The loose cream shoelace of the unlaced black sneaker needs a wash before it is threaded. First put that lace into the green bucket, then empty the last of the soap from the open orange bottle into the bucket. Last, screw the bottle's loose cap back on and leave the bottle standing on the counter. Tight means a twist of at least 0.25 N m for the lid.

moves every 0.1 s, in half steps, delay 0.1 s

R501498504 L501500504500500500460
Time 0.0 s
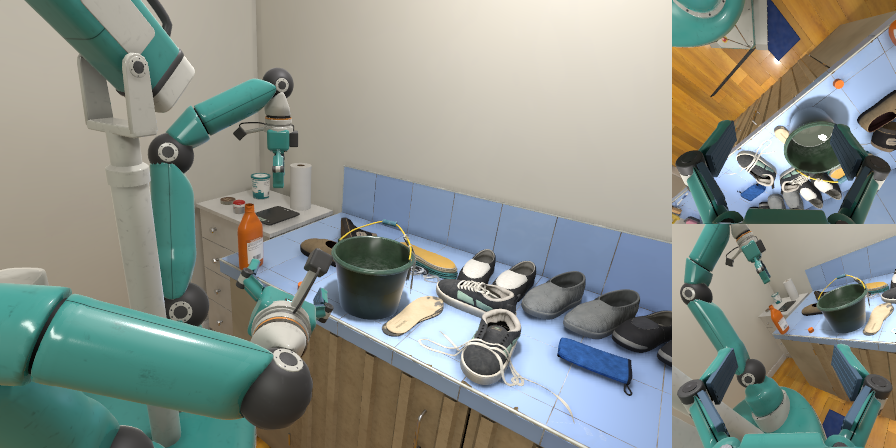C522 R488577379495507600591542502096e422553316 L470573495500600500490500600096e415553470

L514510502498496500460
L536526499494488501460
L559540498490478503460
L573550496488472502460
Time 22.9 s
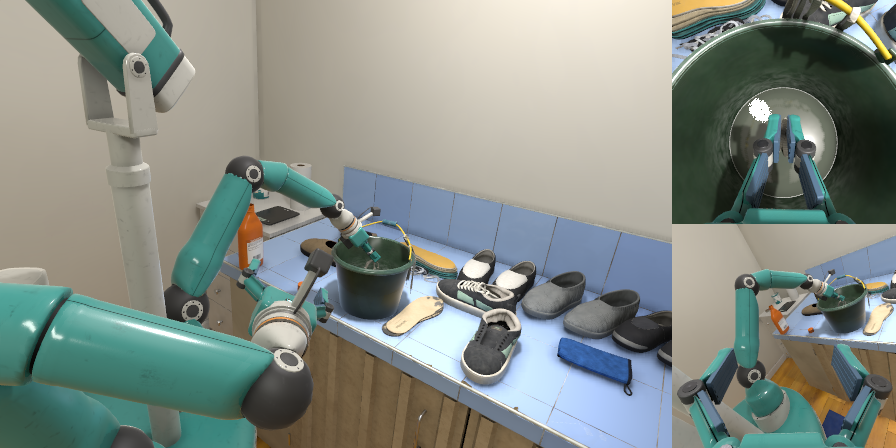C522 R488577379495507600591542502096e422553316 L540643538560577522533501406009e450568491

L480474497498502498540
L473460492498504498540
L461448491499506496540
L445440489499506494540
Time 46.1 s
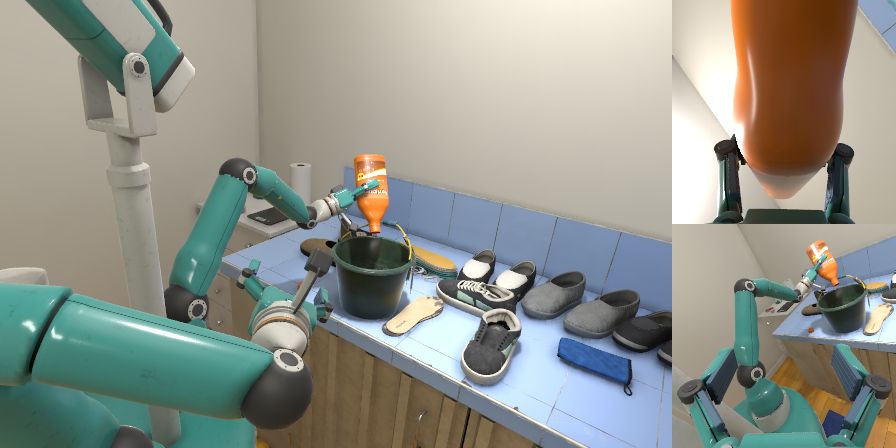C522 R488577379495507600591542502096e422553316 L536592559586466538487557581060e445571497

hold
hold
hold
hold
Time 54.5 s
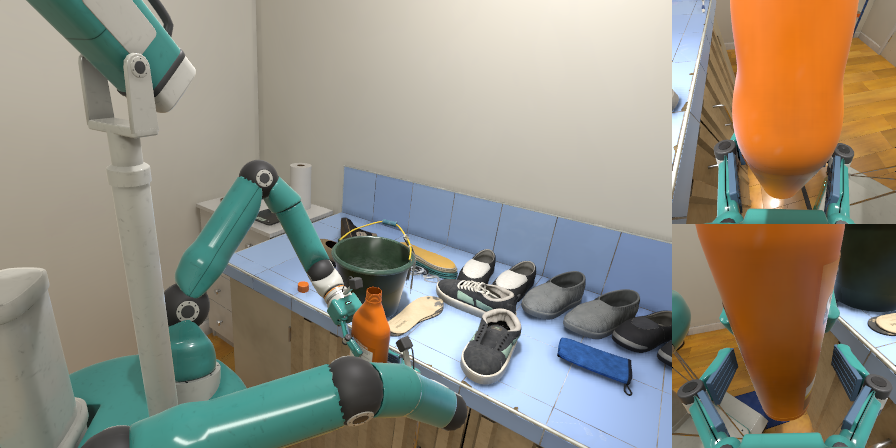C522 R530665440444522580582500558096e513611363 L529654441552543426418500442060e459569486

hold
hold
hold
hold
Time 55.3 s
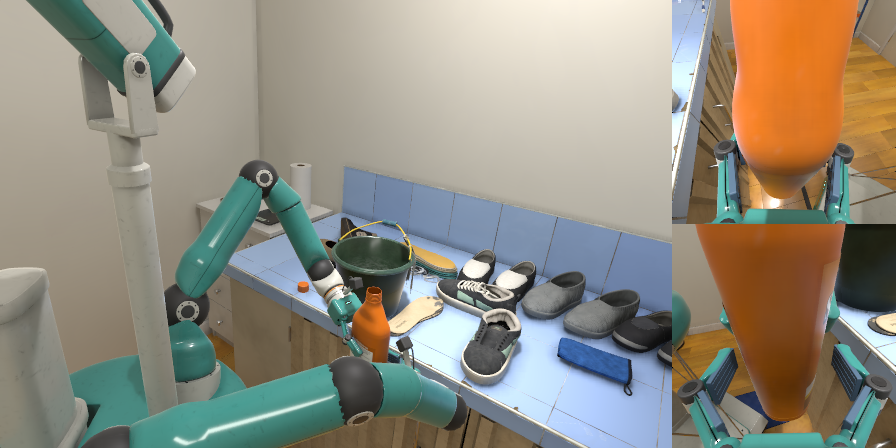C522 R530665440444522580582500558095e513611363 L529654441552543426418500442060e459569486

R498498502500500500460
R498500502500500500468
R500500502
hold
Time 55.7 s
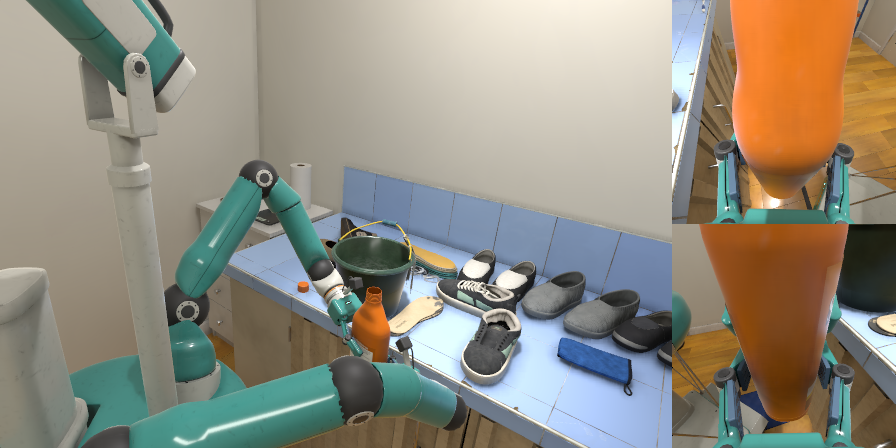C522 R530665440444522580582500558060e513611363 L529654441552543426418501442060e459569486

hold
hold
hold
hold
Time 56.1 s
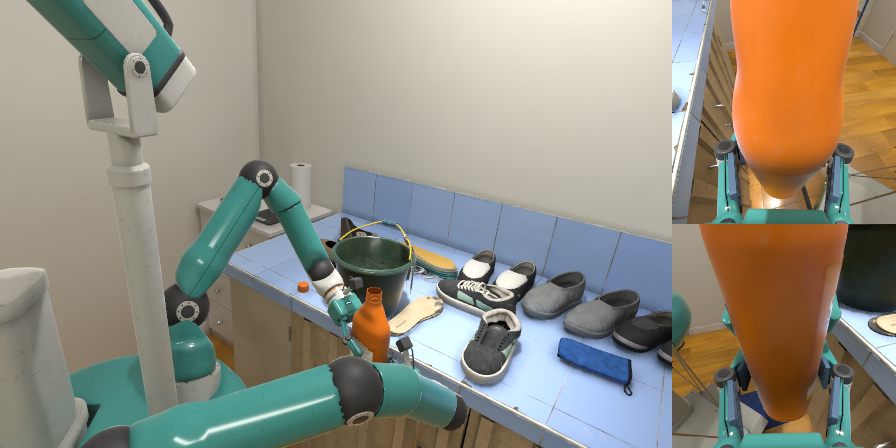C522 R530665440444522580582500558060e513611363 L529654441553543426418501442060e459569486

hold
hold
L500498502498500500530
hold
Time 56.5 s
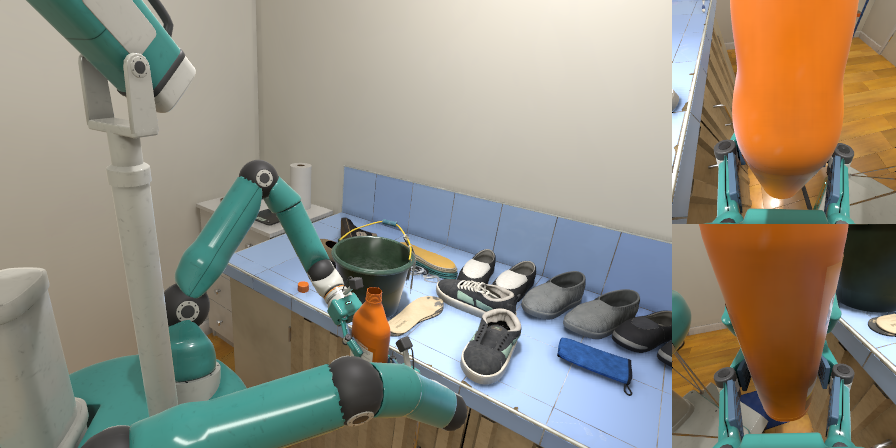C522 R530665440444522580582500558060e513611363 L529654441553543426418501442060e459569486

hold
hold
hold
hold
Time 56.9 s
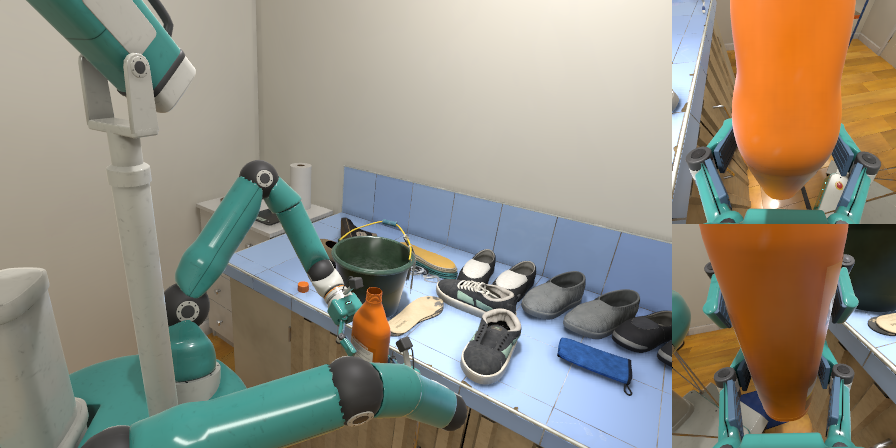C522 R530665440444522580582500558060e513611363 L529654441553542426418500442090e460569486

L497500504
L487496519
L475490537
L462488558
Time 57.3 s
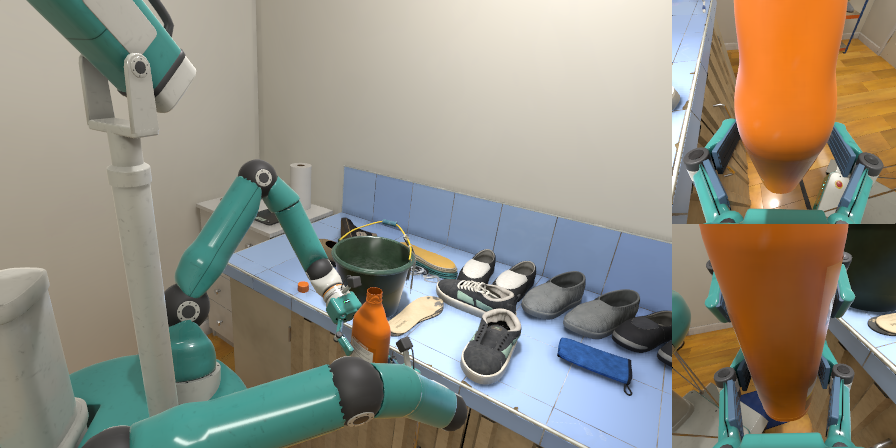C522 R530665440444522580582500558060e513611363 L528654443553542426419500442090e458569486

L452488570502500502500
L447496580507500505500
L446504586515500506500
L446510588519500509500
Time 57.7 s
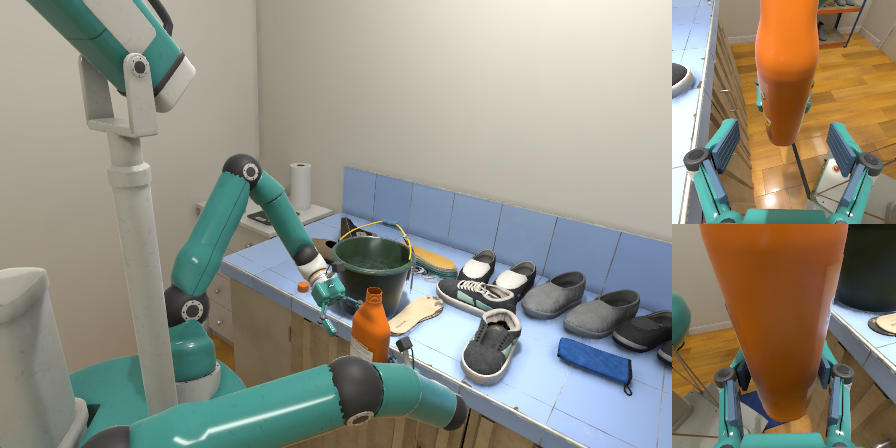C522 R530665440444522580582500558060e513611363 L517652458552546428419501442090e449567489

L446512590523498511500
L446516592524500513500
L448518592526502516500
L454520593528502516500
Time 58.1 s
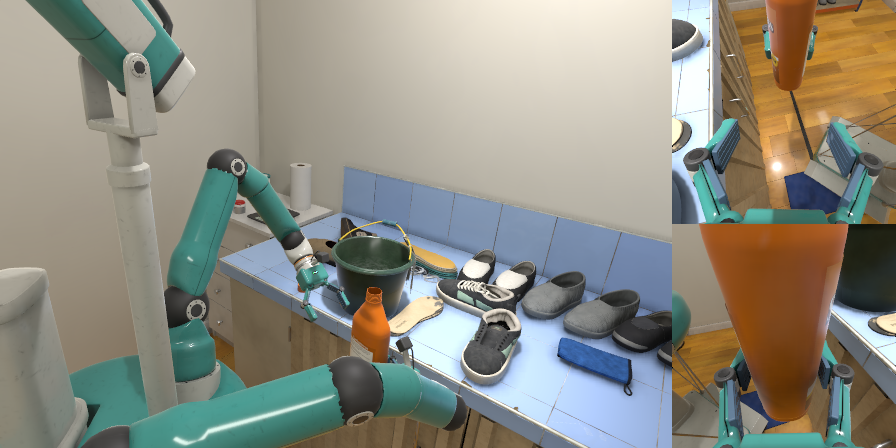C522 R530665440444522580582500558060e513611363 L505655477548561437419504442090e440564490

L457524595528502516500
L461528598528504518500
L465530598528506520500
L471530599528506520500
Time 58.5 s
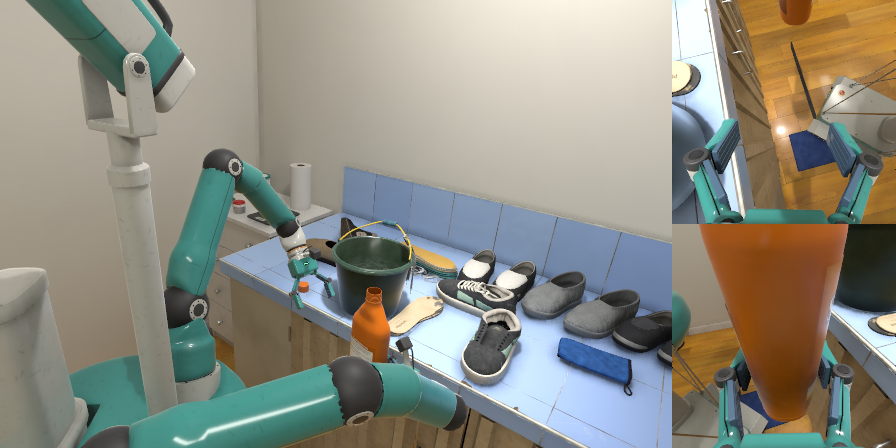C522 R530665440444522580582500558060e513611363 L495660497538578450417505445090e437564491

L475530602528508520500
L476528604528508520500
L480526604530508518500
L482524605532506518500
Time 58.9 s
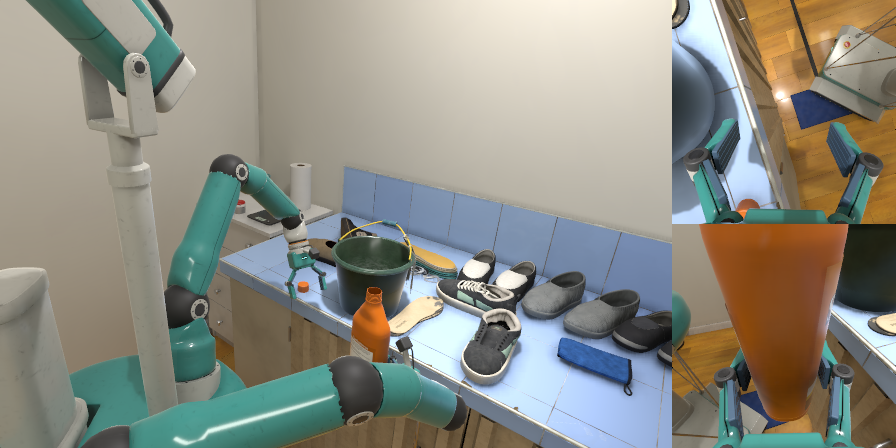C522 R530665440444522580582500558060e513611363 L489666518524591465413504450090e439569496

L484520605532506518500
L484518603530506518500
L485518597528504518500
L489516583524504515500
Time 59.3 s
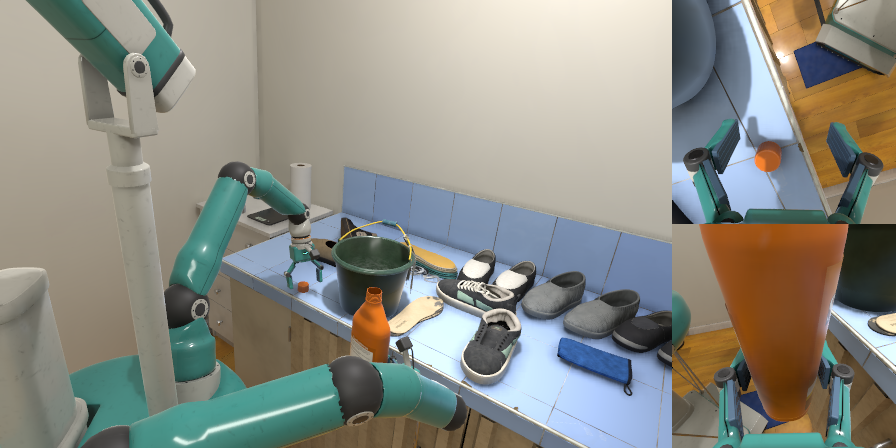C522 R530665440444522580582500558060e513611363 L485671540510598485411502455090e443574501

L491512567521504513500
L493508552515502510500
L497506538511500508500
L499504522
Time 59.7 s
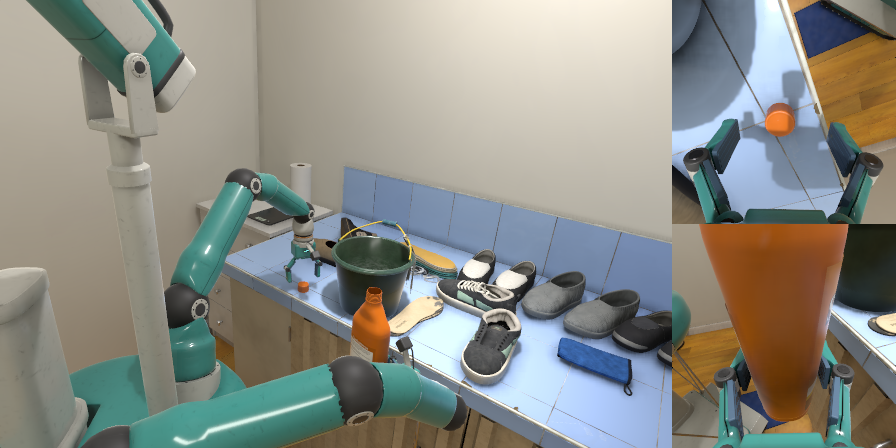C522 R530665440444522580582500558060e513611363 L483673553501600497410500457090e446580505

L501500510504500501500
hold
hold
hold
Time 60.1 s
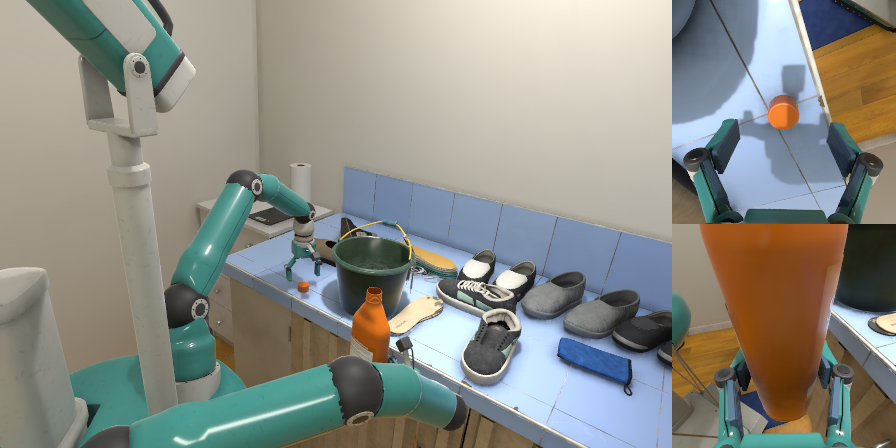C522 R530665440444522580582500558060e513611363 L483673555500600500410500457090e447580505

hold
hold
L500502500
hold
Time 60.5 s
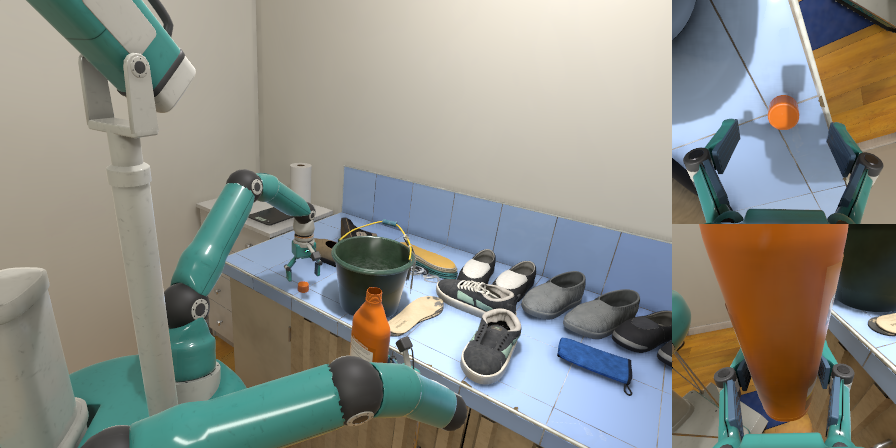C522 R530665440444522580582500558060e513611363 L483673555500600500410500457090e447580505

hold
hold
L501514504500502500476
L501528504
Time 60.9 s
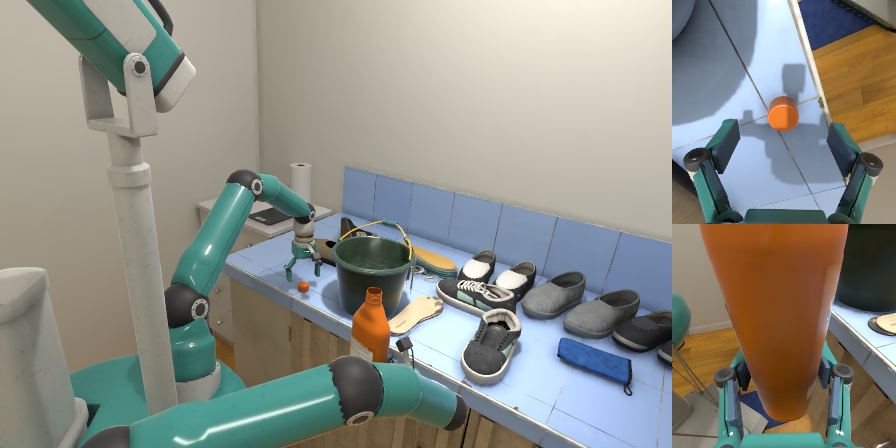C522 R530665440444522580582500558060e513611363 L483674554500600500410500457090e447580505

L499532504
L499528504
L500522502
R500498502 L502514502
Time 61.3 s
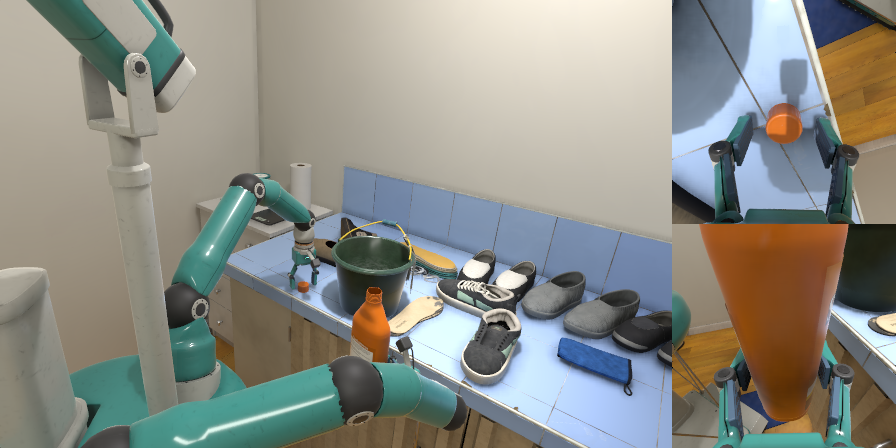C522 R530665440444522580582500558060e513611363 L483680555500600500410500457066e448583507

L500508502
hold
hold
hold
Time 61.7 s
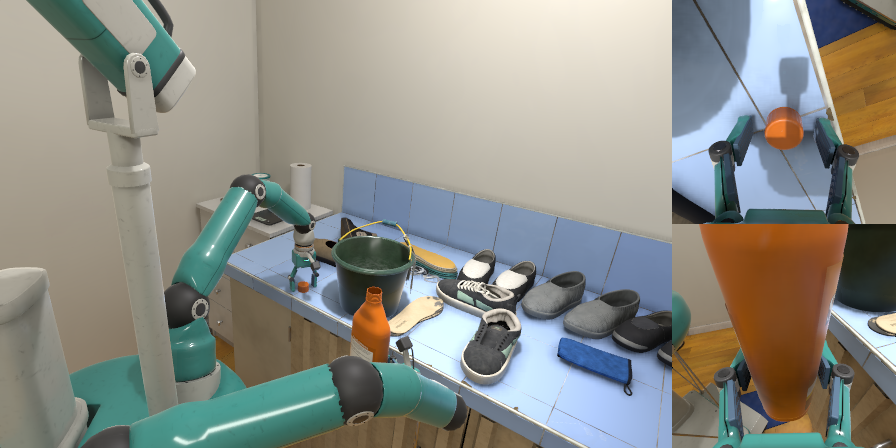C522 R530665440444522580582500558060e513611363 L483682555500600500410500457066e448584508

hold
L502500502500500500460
L502500502500500500460
L500500502500500500460
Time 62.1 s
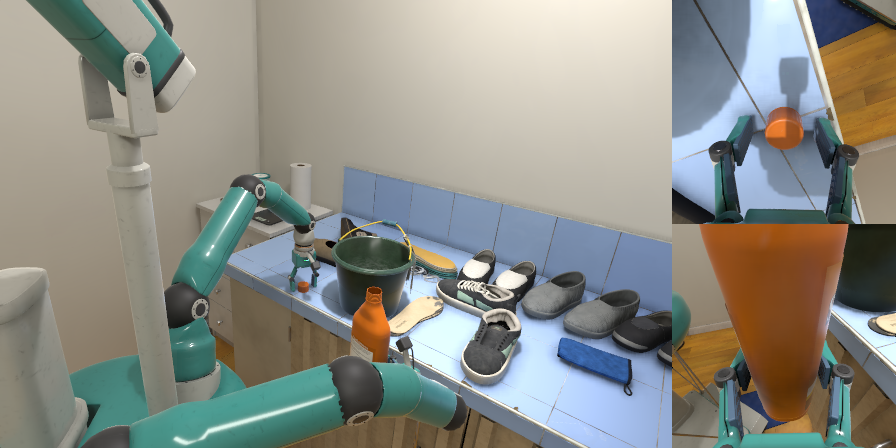C522 R530665440444522580582500558060e513611363 L483682555500600500410500457066e448584507

hold
L499498504500500500460
L499498504500500500460
L500500502500500500490
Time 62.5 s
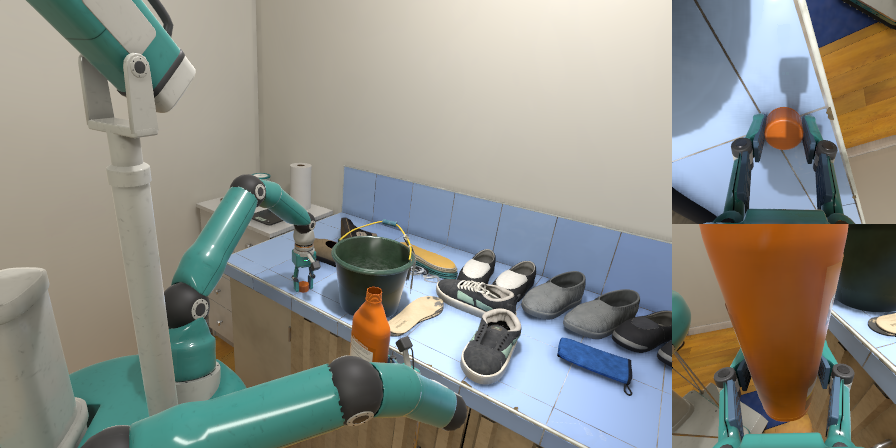C522 R530665440444522580582500558060e513611363 L483682555500600500410500457038e448584507

L500500502500500500490
L501490492498498502490
L501472476496494501500
L502454458496490503500
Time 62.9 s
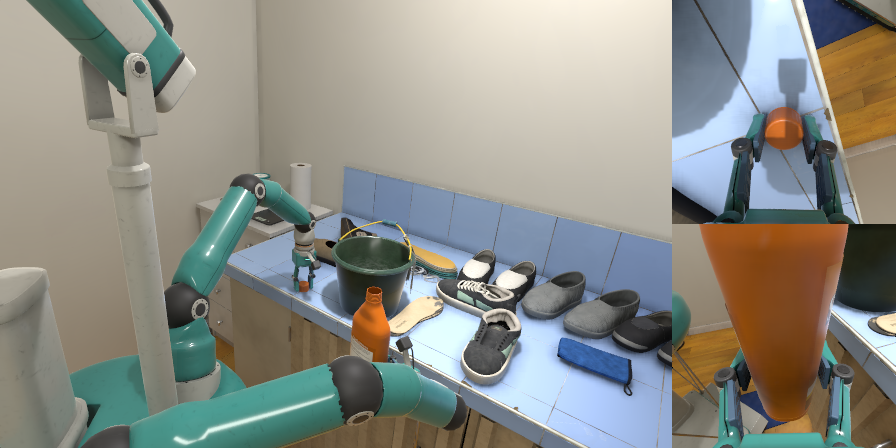C522 R530665440444522580582500558060e513611363 L484680553499600499410499456038e448584507

L503442446496488503500
L504434438493486505500
L507430432493486505500
L511428429496488503500
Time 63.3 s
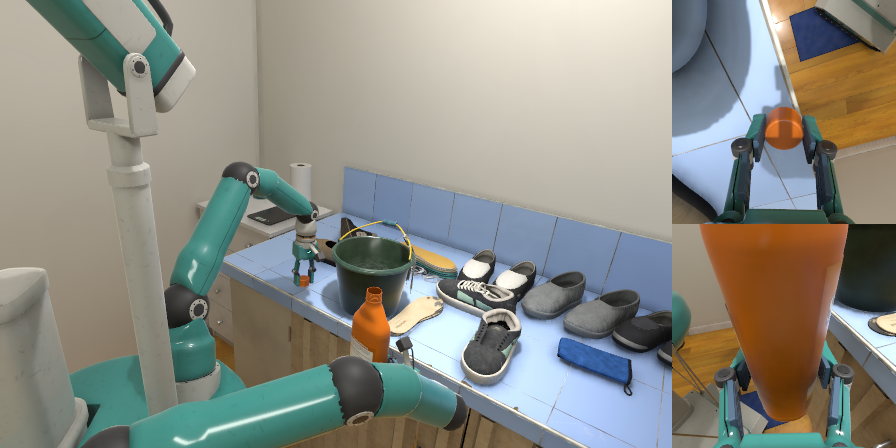C522 R530665440444522580582500558060e513611363 L484667541497600496415495448038e446574500

L514430425496488503500
L520434424496490503500
L526438423496492503500
L530440423
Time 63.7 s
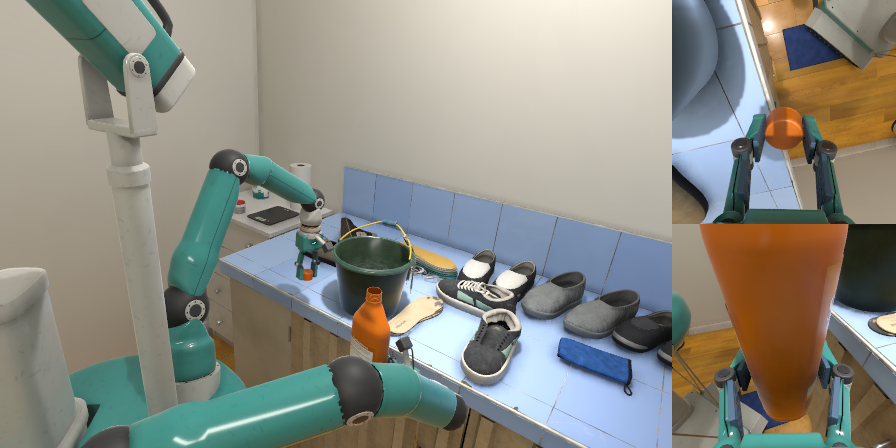C522 R530665440444522580582500558060e513611363 L488652524495600494419492442038e442564489

L532442422496498501500
L534444422498498500500
L534444422
L534442422
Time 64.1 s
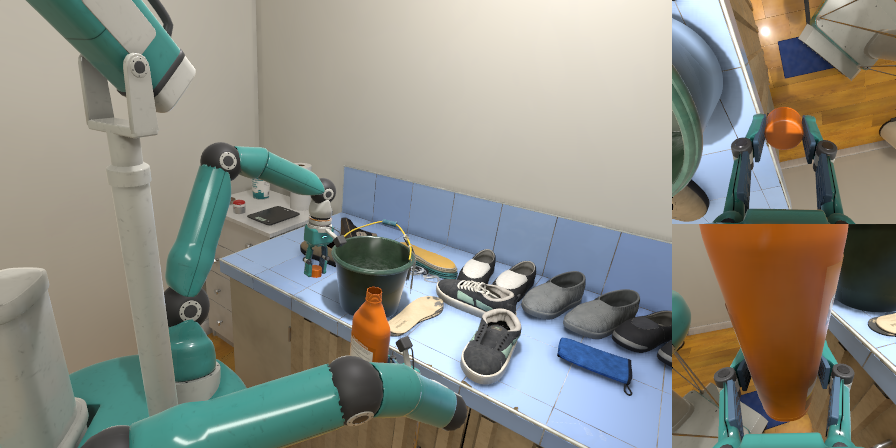C522 R530665440444522580582500558060e513611363 L495640507494600494420492440038e439559481

L534442422500500500500
L534444422500500498500
L534444422501500496500
L534442422501500496500
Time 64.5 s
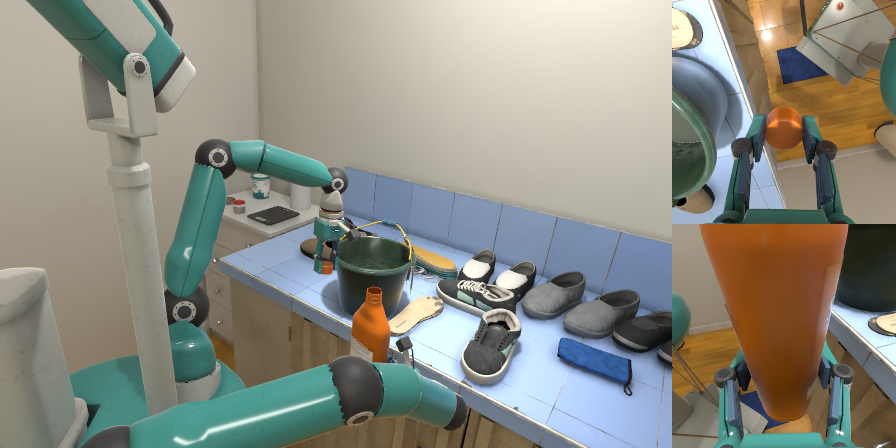C522 R530665440444522580582500558060e513611363 L503628489495600495420493440038e438556476

L534442422503500496500
L534446422503498496500
L537448420501498496500
L536452422501498496500
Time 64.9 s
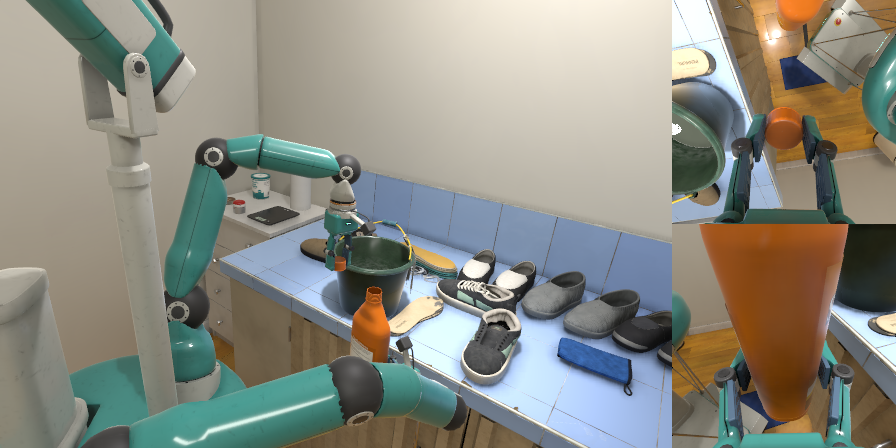C522 R530665440444522580582500558060e513611363 L511615472498600497421497439038e439554472

L538460424502496498500
L535468432502496498500
L532476444502496500500
L524484459500496500500
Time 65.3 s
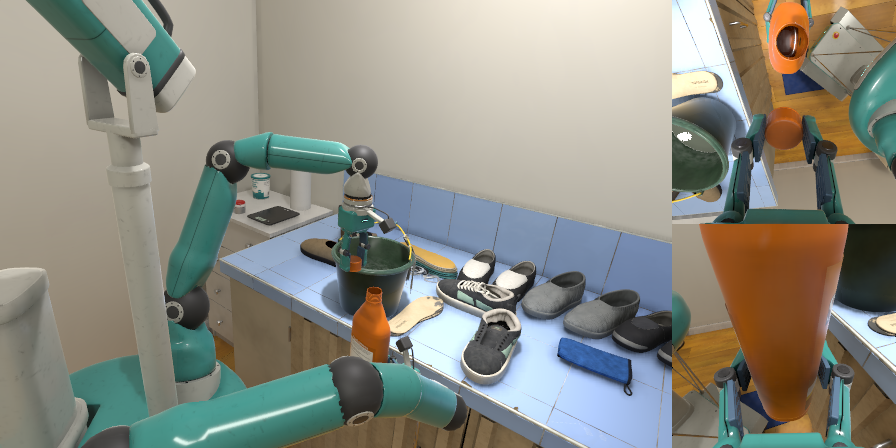C522 R530665440444522580582500558060e513611363 L519607456500600500422500437038e447554467

L516490470
L508492483500498498500
L503496494
hold
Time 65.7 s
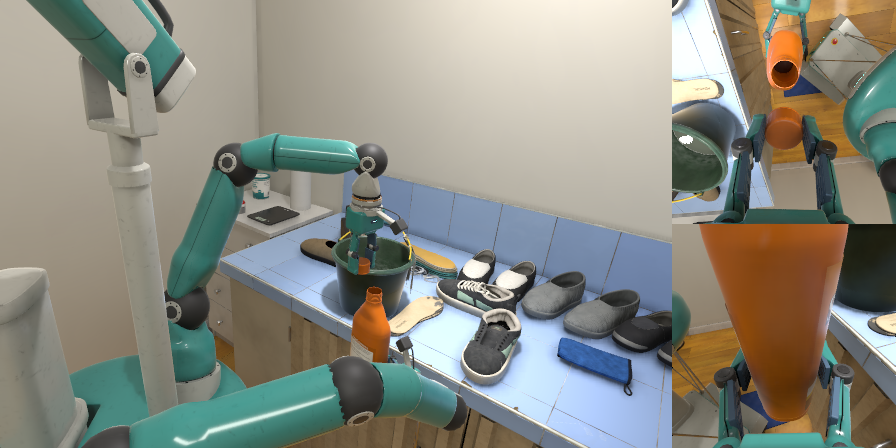C522 R530665440444522580582500558060e513611363 L522605449500600500424500435038e451555464

hold
hold
hold
hold
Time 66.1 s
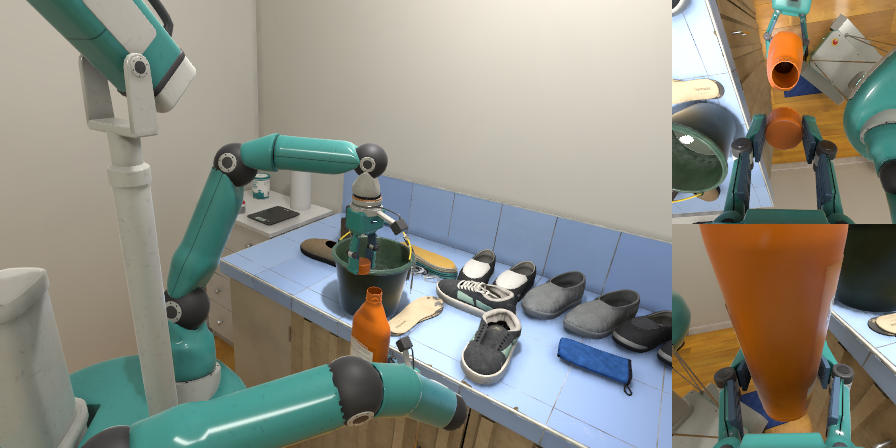C522 R530665440444522580582500558060e513611363 L522605450500600500424500435038e451555463

L499498504
hold
hold
hold
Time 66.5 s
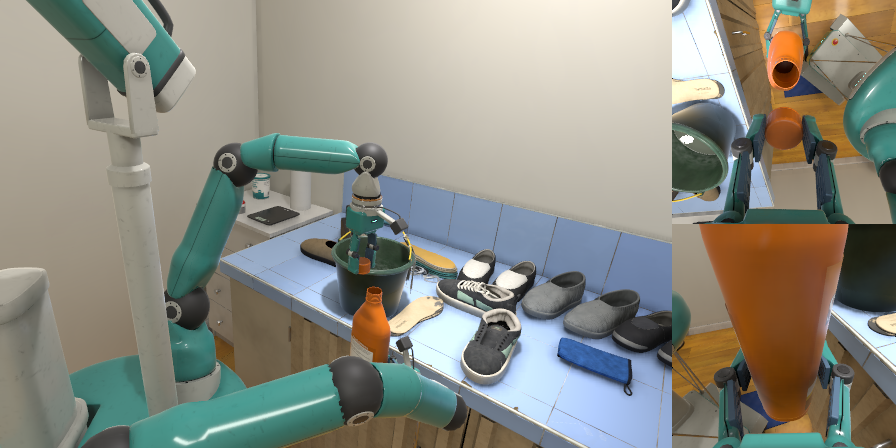C522 R530665440444522580582500558060e513611363 L522605450500600500424500435038e451555464

L512506485
L526514469
L531520464
L529522465
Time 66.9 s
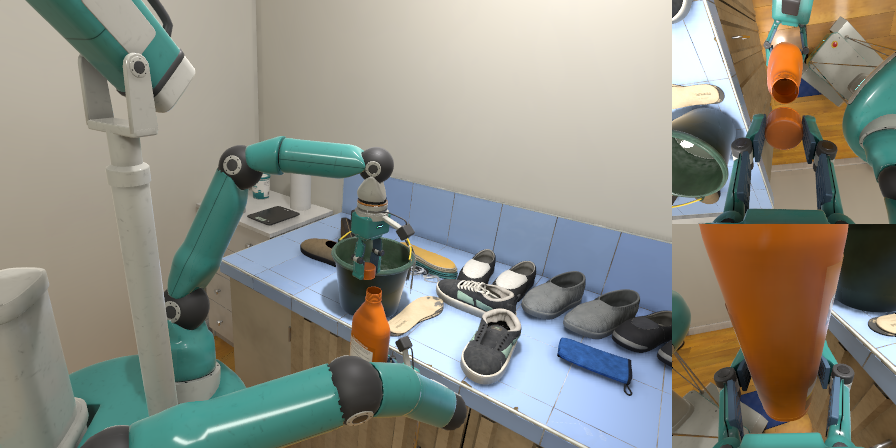C522 R530665440444522580582500558060e513611363 L526607445500600500424500435038e455556462

L519522480498500500500
L507520493
L500512500
hold
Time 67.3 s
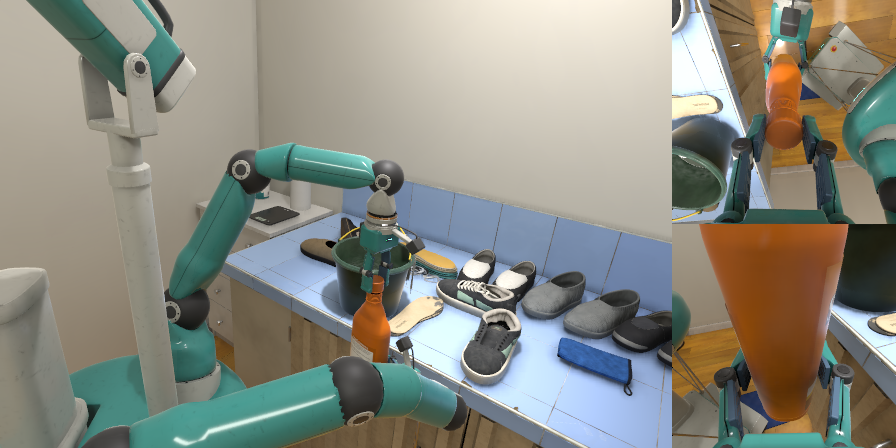C522 R530665440444522580582500558060e512611363 L529612441499600500424499435038e459557459

hold
hold
hold
hold
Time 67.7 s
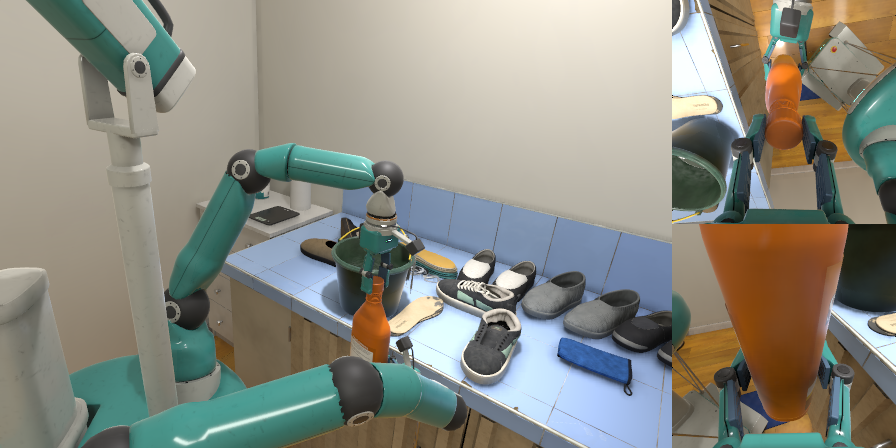C522 R530665440444522580582500558060e513611363 L529612441500600500424500435038e459557459

hold
hold
hold
L502500502
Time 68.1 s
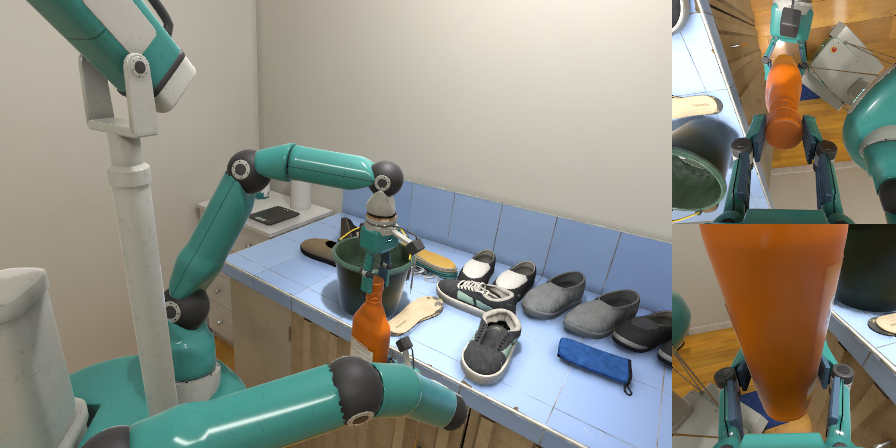C522 R530665440444522580582500558060e513611363 L529612441500600500424500435038e459557459

L502504502
L500508502
L499510504
L499510504500500498500
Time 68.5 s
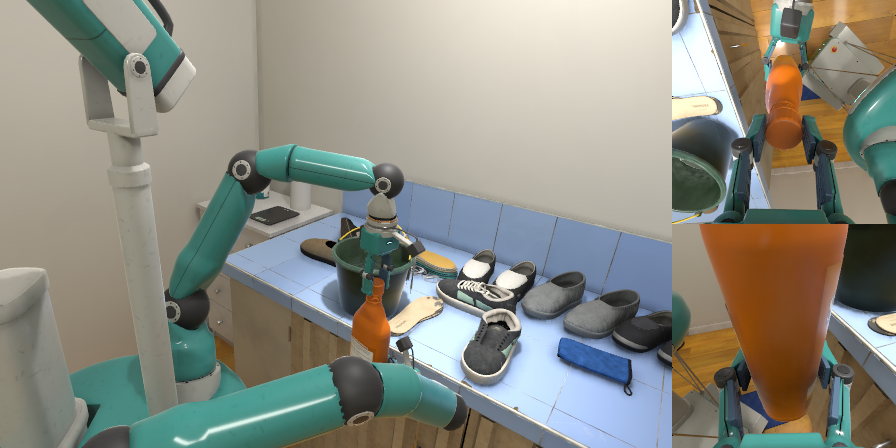C522 R530665440444522580582500558060e513611363 L529613441499600500424499435038e460557459

L500510502
L498510502
L498510502
L500510502
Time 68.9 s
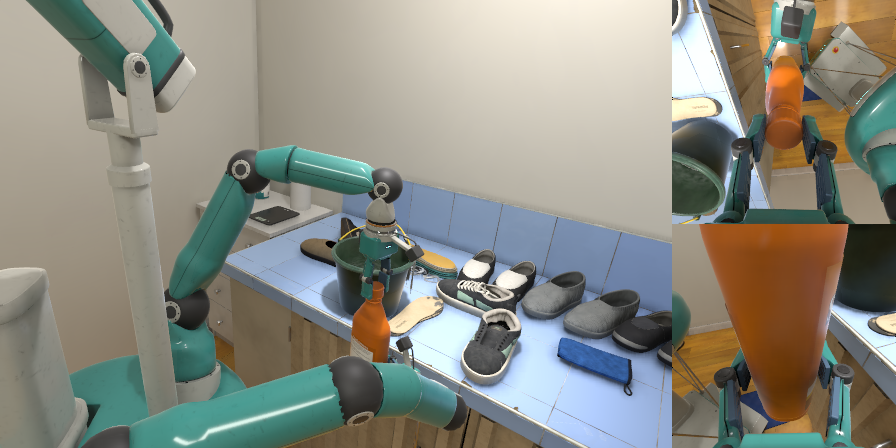C522 R530665440444522580582500558060e513611363 L529615441500600500424500435038e459557460

L499510504
L499510504
L500508502
L500508502
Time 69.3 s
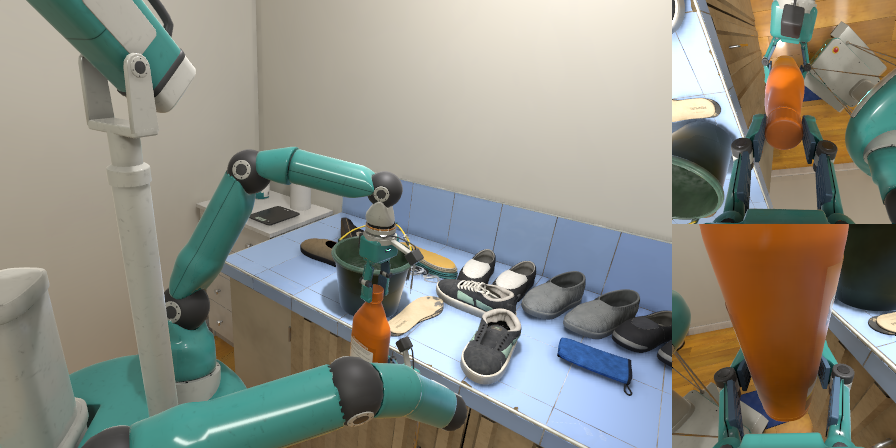C522 R530665440444523580582500558060e513611363 L529617441500600500424500435038e459558460

R500498502500500500500 L500498502
hold
hold
hold
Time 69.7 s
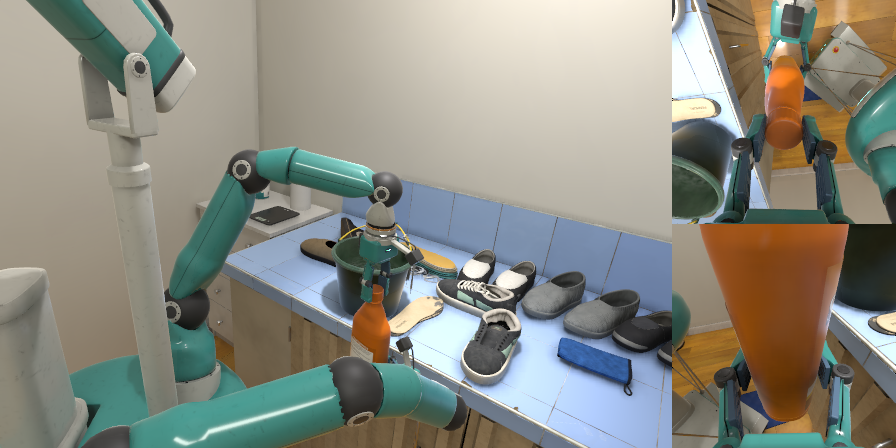C522 R530665440444522580582500558060e513611363 L529617441500600500424500435038e459558460

hold
hold
hold
hold
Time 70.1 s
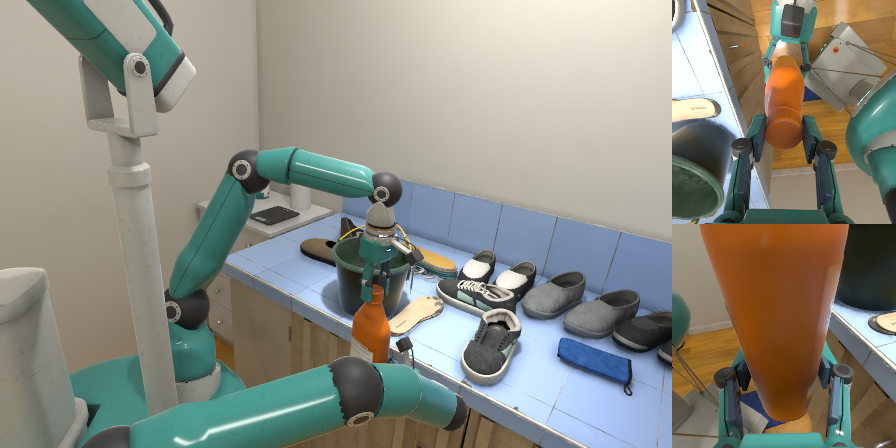C522 R530665440444522580582500558060e513611363 L529617441500600500424500435038e459558460

hold
hold
hold
L500502502
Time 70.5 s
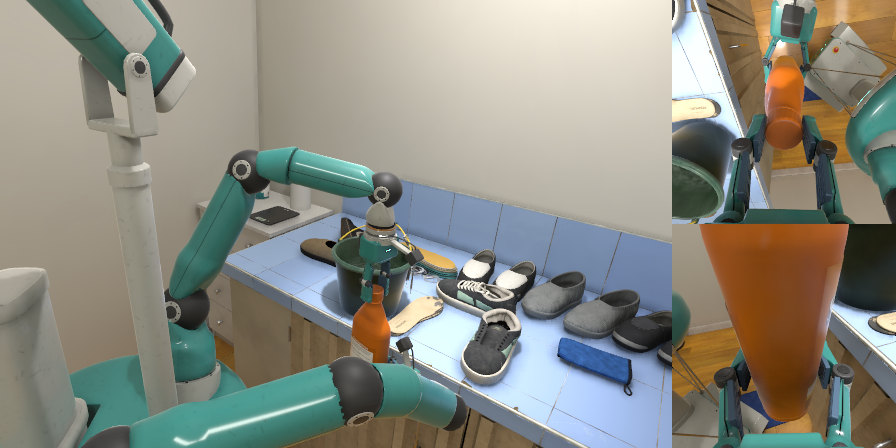C522 R530665440444522580582500558060e513611363 L529617441500600500424500435038e459558460

L500504502500504500500
L500506502500536500500
L498506502500572498500
L498506502500592498500
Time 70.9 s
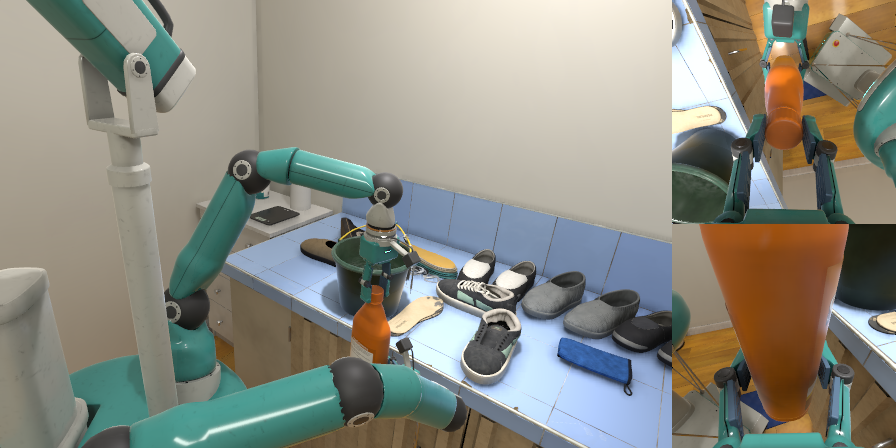C522 R530666440444522580582500557060e513612363 L530618441500600500413500450038e460558460

L500504502500596500500
L500506502500596500500
L500506502500596498500
L498506502500598498500
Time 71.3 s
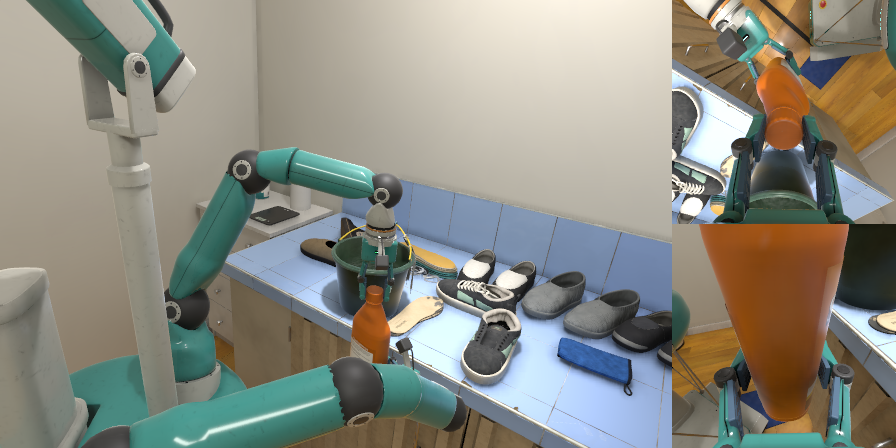C522 R530666440444523580582500557060e513612363 L529618441500600500402500518038e460558460

L500506502500598500500
L500506502500596500500
L500508502500596498500
L500508502500596498500
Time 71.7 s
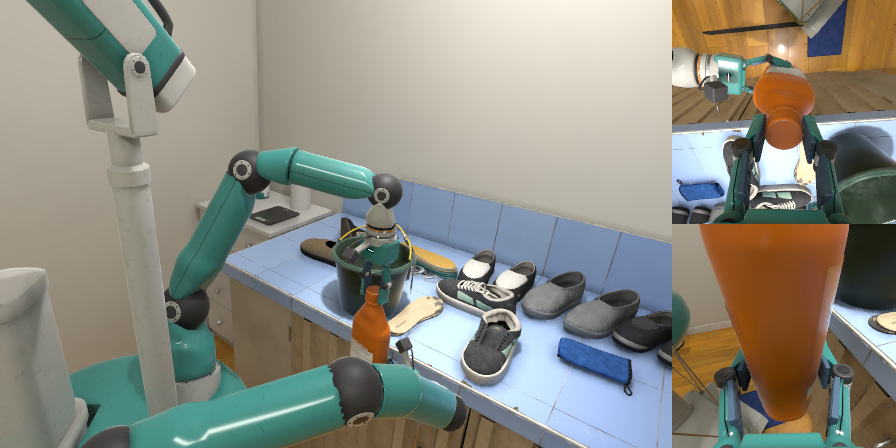C522 R530666440444523580582500557060e513612363 L529618441500600500438500578038e460558460

L498506502500596500500
L500506502500598500500
L500508502500598500500
L500506502500596500500
